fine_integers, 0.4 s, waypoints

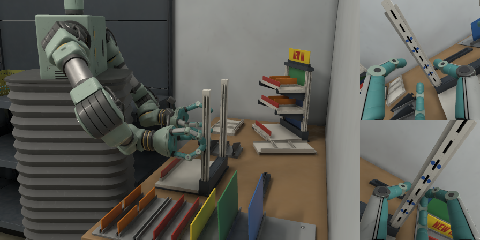R 463 -332 926, 96 -26 5, -27 -96 1, 23, tips 0 -28 146, 6 15 140, -6 13 140. L 487 -94 923, 90 -45 2, -45 -90 -1, 66, tips 0 41 146, 35 -20 147, -36 -20 146. Base. Camera 394 -1348 1260, 0 97 -25, 100 0 0
46304,-33197,92574,20192,-2653,21237,2348,0,-2834,14635,638,1512,14041,-553,1336,14007,48675,-9383,92264,19495,-4661,19828,6587,0,4062,14644,3548,-2036,14657,-3586,-2045,14642,0,0,0

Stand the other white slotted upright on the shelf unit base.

46287,-33202,92420,20229,-2653,21200,7921,0,-4550,14632,4030,2503,14663,-4114,2560,14630,48677,-9402,92260,19497,-4661,19826,4131,0,2650,14442,2054,-1208,14407,-2094,-1217,14392,-3,8,4
